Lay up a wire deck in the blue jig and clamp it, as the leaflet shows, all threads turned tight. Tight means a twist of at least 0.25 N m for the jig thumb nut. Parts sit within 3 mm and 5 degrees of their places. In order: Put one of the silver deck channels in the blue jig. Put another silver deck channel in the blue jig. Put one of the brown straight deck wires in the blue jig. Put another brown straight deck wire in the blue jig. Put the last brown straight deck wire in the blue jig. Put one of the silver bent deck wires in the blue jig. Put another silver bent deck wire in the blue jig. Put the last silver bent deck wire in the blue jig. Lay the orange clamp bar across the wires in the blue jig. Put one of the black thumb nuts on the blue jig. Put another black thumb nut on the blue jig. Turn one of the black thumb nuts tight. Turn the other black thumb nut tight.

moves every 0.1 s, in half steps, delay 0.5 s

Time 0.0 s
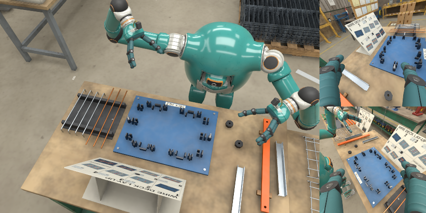C555 R480674434546562436425488435126t500425646i512574647m488574647e433700507 L581705364415543470479523595126t500575645i512426647m488426647e664745394

hold
R501494502 L500492500e512486504
R501480504498500501500e496492482 L501478502498500501500e532460512
R501462504e493480473 L501460504e543436519
R501448504498500501500e496464476 L501446504498500501500e541420520
R501440504e499452484 L501436502e536412517
R501448504498500501500e499454492 L501446502e525426519
R501454504e502456499 L501452502498500501500e518434521
R501462502e502460506 L501460502e517442526
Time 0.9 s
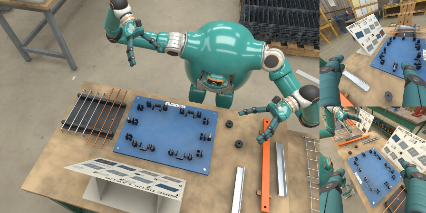C555 R480670435546561436425488435126t500425646i512574647m488574647e432698504 L581700364415542470479524595126t500575645i512426647m488426647e670737396

R501460502e503458508 L501460502e515440526
R500462500e505458509 L500462500e513438527
R498470494502500499500e505462509 L499472498502500499500e515442531
R497486491504500499500e505472509 L500492494504500499500e514454533
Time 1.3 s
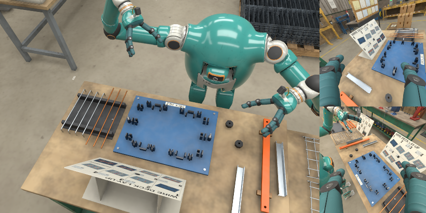C555 R480658436546561435425486435126t500425646i512574647m488574647e432688502 L581688364414542469479525594126t500575645i512426647m488426647e676720400

R496500489504500499500e503490497 L499508492504500499500e510474524
Re499502492 L498512494e505492509
R499504496
hold
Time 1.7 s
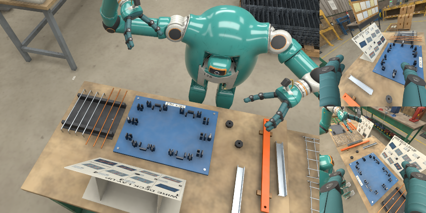C555 R480650436546561435425487435126t500425646i512574647m488574647e433679504 L581680365414542470479525594126t500575645i512426647m488426647e679707406

hold
R501498502 L501496502500500500500
B500497500
B500491499
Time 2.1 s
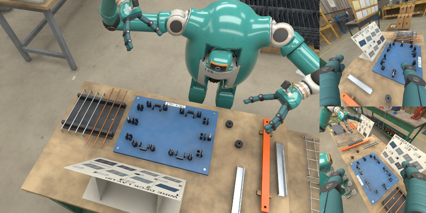C555 R480650434546562437425489435126t500425646i512574647m488574647e433678504 L581682363415543471479523595126t500575645i512426647m488426647e680704409

B500484499
B501479499
B501474498
B501471497
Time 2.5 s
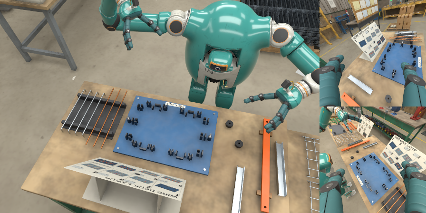C555 R480650434546562436425489435126t500425646i512574647m488574647e433678504 L581681364415543471479523595126t500575645i512426647m488426647e680704409

B501468497
B501465498
B501464498
B501464498
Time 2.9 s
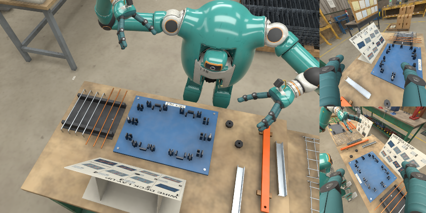C555 R473650436546562436425489435126t500425646i512574647m488574647e427678505 L573681365414543471479523595126t500575645i512426647m488426647e674704410

B501466497
B500468497
B500471498
B501475499
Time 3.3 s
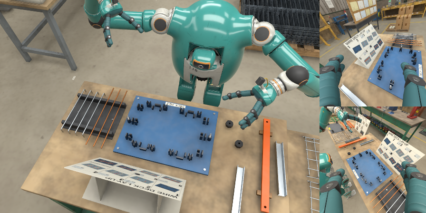C555 R456650440545562436424489436126t500425646i512574647m488574647e410678510 L556681369414543472480523595126t500575645i512426647m488426647e656704413

B501480499
B500485499
B500491499
hold
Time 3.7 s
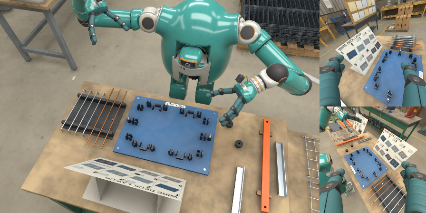C555 R442650444545562435424489436126t500425646i512574647m488574647e397678515 L542681372414543472481523595126t500575645i512426647m488426647e642704415

hold
hold
hold
hold
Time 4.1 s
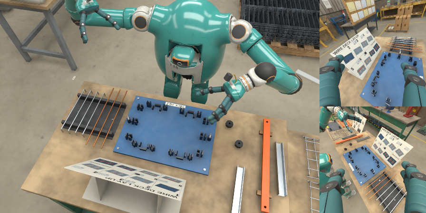C555 R435650446545562435424489436126t500425646i512574647m488574647e391678517 L535681373414543472481523595126t500575645i512426647m488426647e636704416

hold
hold
hold
E502510
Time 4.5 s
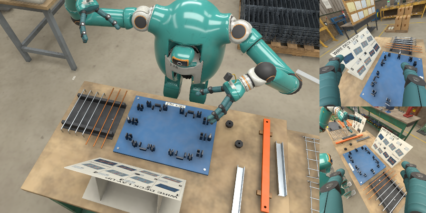C555 R436650446545562435424489436126t500425646i512574647m488574647e390678517 L535681373414543473481523595126t500575645i512426647m488426647e635704417

E508534
E515562
E518578
E516571
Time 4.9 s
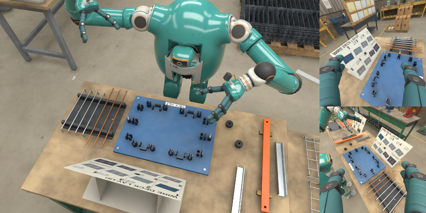C555 R435650446545562435424489436126t500425646i512574647m488574647e390678517 L535681374414543473481523595126t500575645i512426647m488426647e635704417

hold
hold
hold
hold
